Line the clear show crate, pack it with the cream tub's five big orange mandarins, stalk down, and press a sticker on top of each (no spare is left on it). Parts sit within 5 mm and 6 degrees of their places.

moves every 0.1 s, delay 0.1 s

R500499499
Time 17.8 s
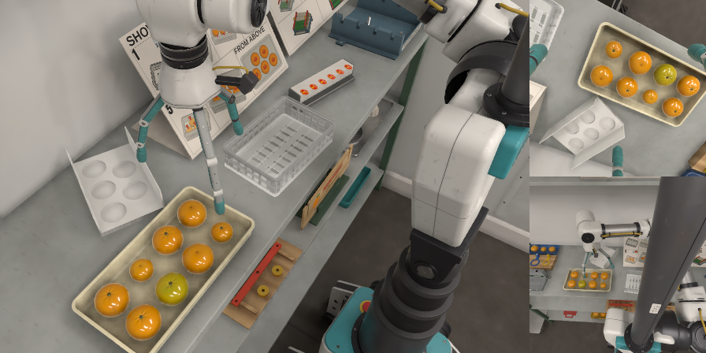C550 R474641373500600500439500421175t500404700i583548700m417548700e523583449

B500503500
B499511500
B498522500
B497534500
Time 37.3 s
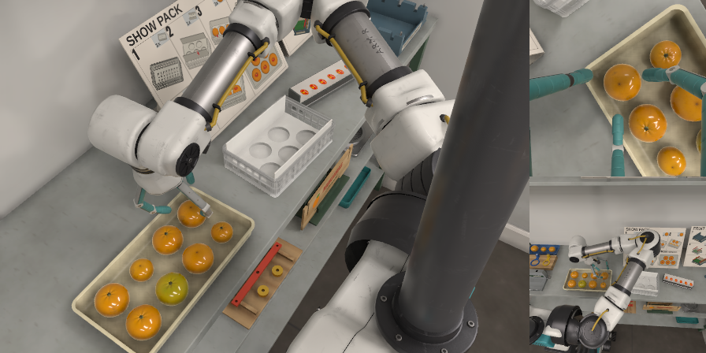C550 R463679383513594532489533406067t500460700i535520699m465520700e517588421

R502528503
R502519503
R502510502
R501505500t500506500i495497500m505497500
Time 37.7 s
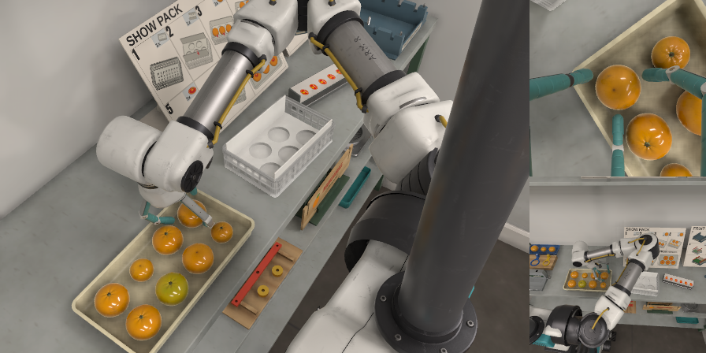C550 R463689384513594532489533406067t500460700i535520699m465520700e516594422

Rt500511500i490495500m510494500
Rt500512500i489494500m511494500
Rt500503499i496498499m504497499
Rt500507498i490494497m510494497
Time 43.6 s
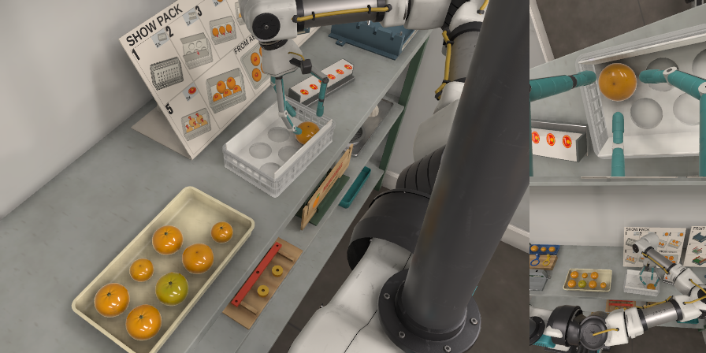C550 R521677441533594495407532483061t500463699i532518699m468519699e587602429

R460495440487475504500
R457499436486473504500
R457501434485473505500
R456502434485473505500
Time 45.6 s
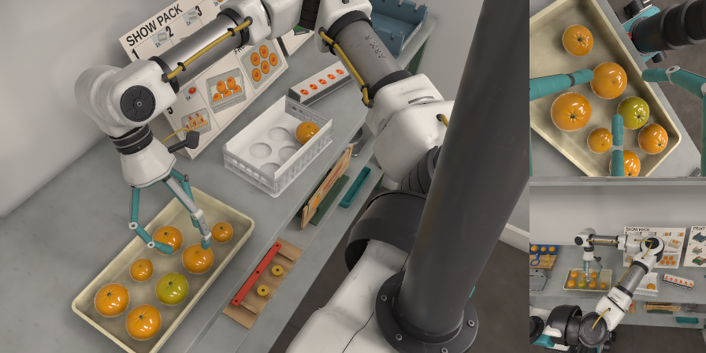C550 R467677361532591475484480403066t500460700i534519699m465520699e521595425

R500516498
R502527498
R503533497
R504531496
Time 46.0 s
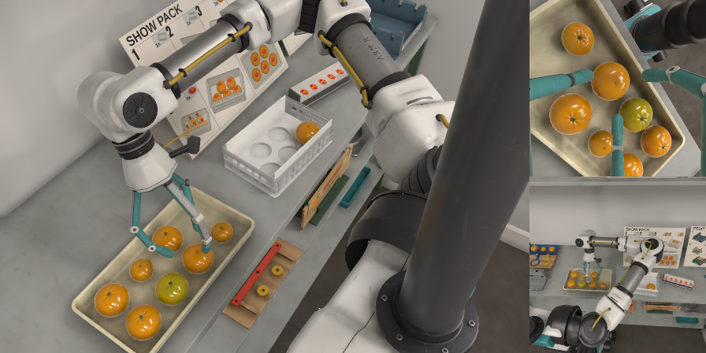C550 R467681361532591475483479404066t500460700i534519699m465520699e520597425

R505524495e497511500
R504515495e500506501
Rt500503500i498499501m502499501
Rt500509500i493496501m507496501
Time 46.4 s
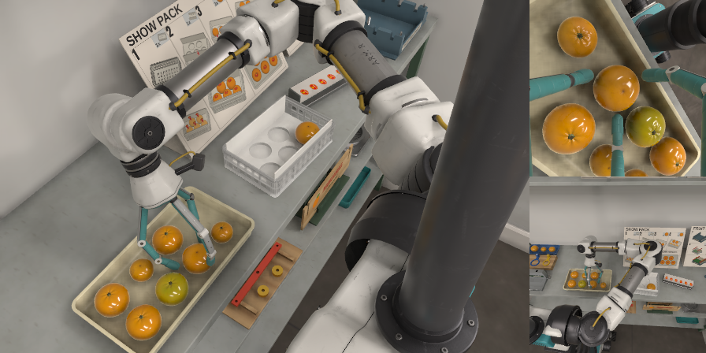C550 R468690360532591475483479404066t500460700i534519699m465520699e520602425

Rt500512500i490494500m510494500
Rt500501499i498499499m502499499
Rt500505498i492496498m508496498
Rt500511497i485492496m515492496
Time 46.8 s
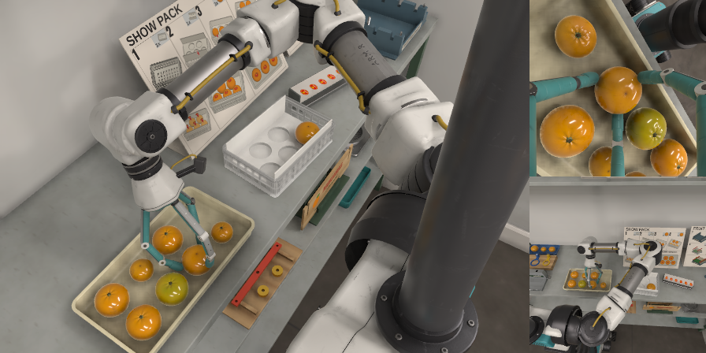C550 R468691359532591475483479404054t500467700i529517700m470517700e520602425

Rt500515497i482490495m518490495
hold
R500498499
R500493499t500512497
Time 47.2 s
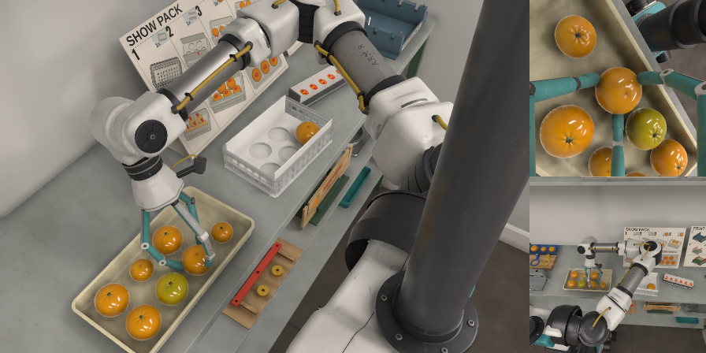C550 R468691359532591475483479404051t500469699i527516699m472516699e520602425

R501486499
R502476502501501500500
R506469507500504500500
R515470522500512500500
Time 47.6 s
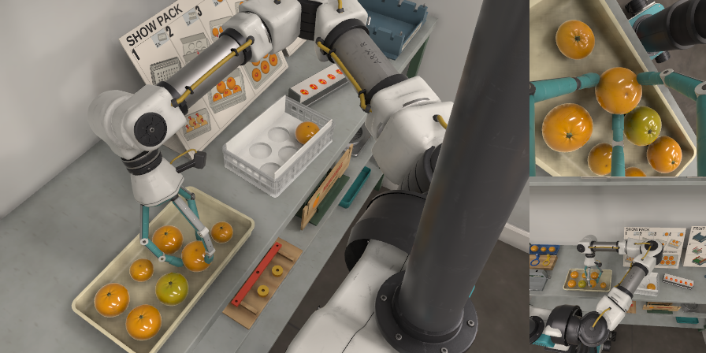C550 R468686360532591475483480404050t500469699i527516699m472516699e520601426

R526475539500520500500e563490518
R536482554500528500500
R541485561500532500500
R544488564500534499500
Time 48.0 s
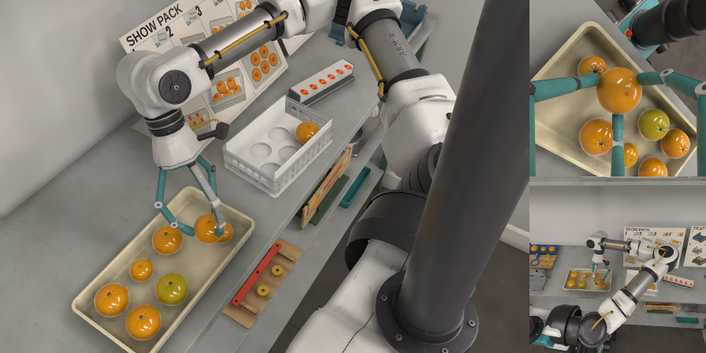C550 R476679372525592469463479410050t500470699i527516699m472516699e536597430

R544488565500534499500e593511504
R544488565500534499500e590514497
R544488564500534499500e585515491
R544488564501534499500e580519486
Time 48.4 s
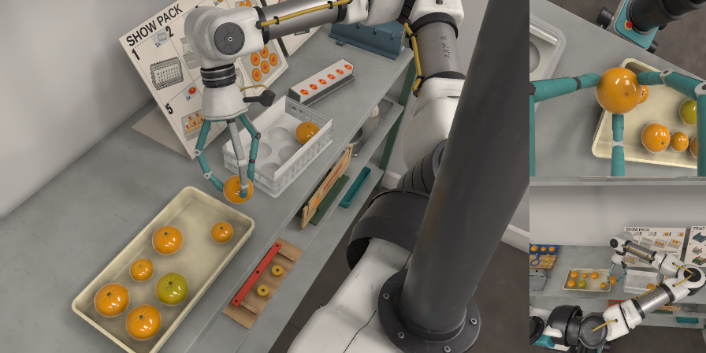C550 R489675393512591461432479430050t500470699i527516699m472516699e567600433

R543488562501533499500e573520482
R537490553501528499500e557518483
R529492540500522499500e542514485
R517495524500514499500
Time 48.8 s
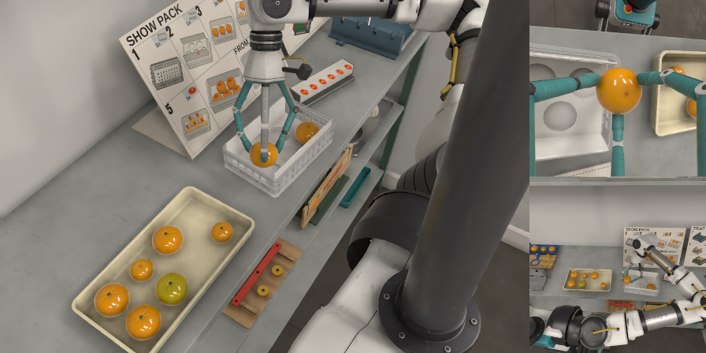C550 R501672412498591459412479458050t500470699i527516699m472516699e591606428

R508497511
R503498503
hold
R500498499501500500500
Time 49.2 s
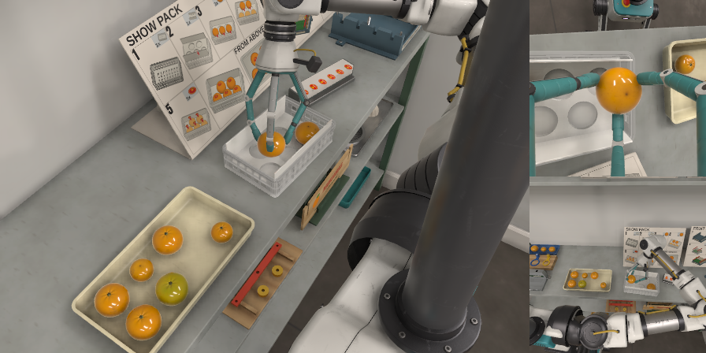C550 R504672417495591459408480466050t500470699i527516699m472516699e597608426

R500498498
hold
hold
R500506499
R501515500i484489496m516489496
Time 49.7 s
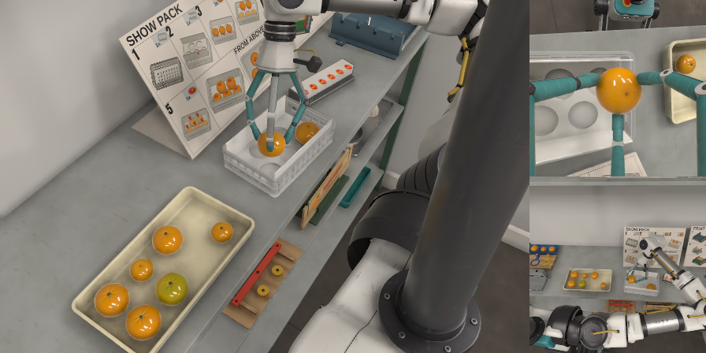C550 R504672417495591460408480466050t500470699i527516699m472516699e597608426

R501529499
R501538499
R501539499
R500534499
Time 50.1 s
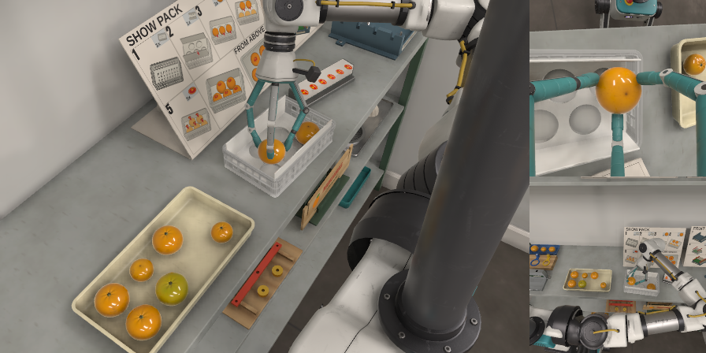C550 R504679417495591460408480466050t500469699i527516699m472516699e597610426

R500524499
R500515498t500509498i488493497m512492497
Rt500503499i496497499m504497499
Rt500499500i501500500m499500500
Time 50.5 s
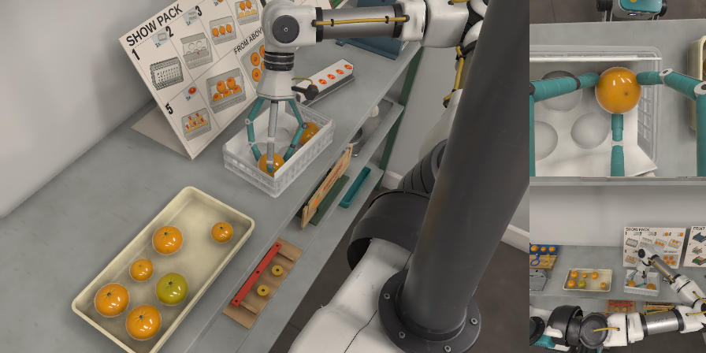C550 R504689417495591460408480466050t500469699i527516699m472516699e597611426

Rt500499500i501501500m499501500
Rt500499500i501501500m499501500
Rt500498500i502501500m499501500
Rt500498500i502501500m498501500
